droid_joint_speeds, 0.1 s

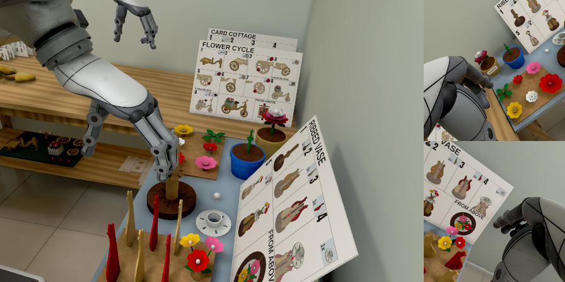R joints 100 40 -65 90 -109 90 -109, 626 17 329, 0 0 -100, 100 0 0, 104, tips 9 -10 133, 25 112 135, 7 113 135, -11 113 131. L joints -25 78 63 129 92 -92 24, 379 558 332, 0 0 -100, -100 0 0, 87, tips 9 10 133, 20 -112 135, 5 -74 125, -13 -79 128. Torso joints 655. Camera 809 -321 594, -15 84 -53, 97 24 9

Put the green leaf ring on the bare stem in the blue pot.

[0.00, 0.00, 0.00, 0.00, 0.00, 0.00, 0.00, 0.00, 0.000, 0.000, 0.000, 0.000, 0.000, 0.000, 0.000, 0.000, 0.000, 0.000, 0.000, 0.000, 0.00, 0.00, 0.00, 0.00, 0.00, 0.00, 0.00, 0.30, 0.000, 0.000, 0.000, 0.000, 0.000, 0.000, 0.000, 0.010, -0.043, 0.004, 0.020, -0.134, 0.000]
